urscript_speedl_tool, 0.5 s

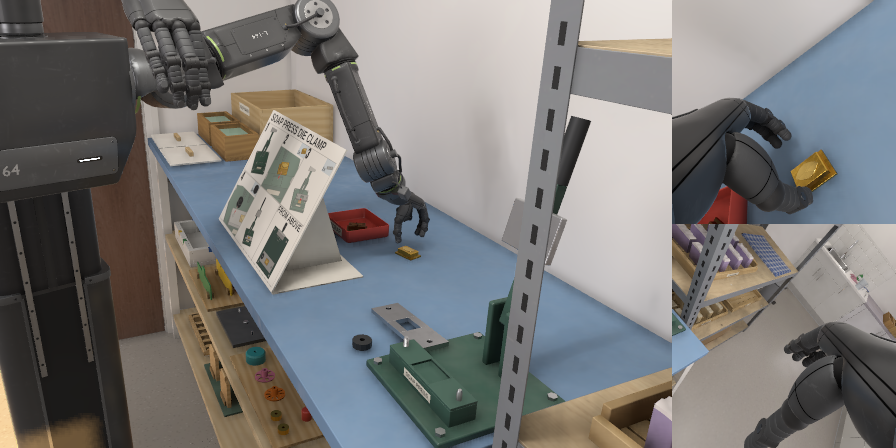R -164 100 644, 0 100 0, 60 0 -80, 81, tips 13 -10 103, 18 89 104, 3 90 105, -11 90 102, -24 88 86. L 163 483 1183, 0 100 1, -78 1 -63, 50, tips 12 -8 104, 20 -70 105, 5 -70 105, -8 -34 55, -18 -33 50. Base. Camera 532, 0 36 93, 100 -1 0

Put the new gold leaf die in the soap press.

speedl(in_tool([0.000, 0.000, 0.000, 0.00, 0.00, 0.00]), a=5) # right
rq_move(0) # right
set_thumb([0.000, 0.000, 0.000]) # right
set_index([0.000, 0.000, 0.000]) # right
set_middle([0.000, 0.000, 0.000]) # right
set_ring([0.000, 0.000, 0.000]) # right
set_little([0.000, 0.000, 0.000]) # right
speedl(in_tool([0.000, 0.002, 0.037, -0.01, 0.02, 0.00]), a=5) # left
rq_move(131) # left
set_thumb([0.000, -0.013, 0.001]) # left
set_index([0.002, 0.010, 0.000]) # left
set_middle([0.000, 0.010, 0.000]) # left
set_ring([0.000, 0.000, 0.000]) # left
set_little([0.000, 0.000, 0.000]) # left
set_base([0.000, 0.000, 0.000])
